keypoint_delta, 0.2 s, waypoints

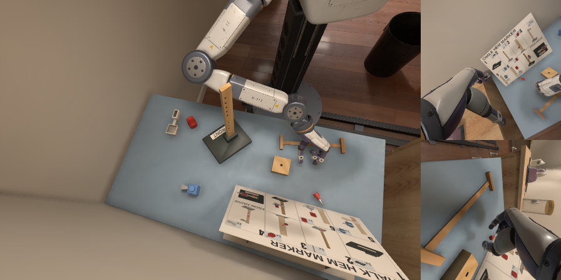R 251 771 190, -17 75 -64, 98 11 -14, 20, tips 15 22 125, 15 71 126, 6 44 74, -10 40 66, -22 39 60. L 417 436 179, 0 100 0, 37 0 93, 96, tips 15 12 123, 21 -106 124, 4 -106 125, -13 -107 122, -28 -104 102. Base. Camera 1576, -12 93 35, 99 13 0

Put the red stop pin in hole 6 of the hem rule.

R501497495495505509503501501t500500500i500500500m500500500r501500499l501500500 B500500500
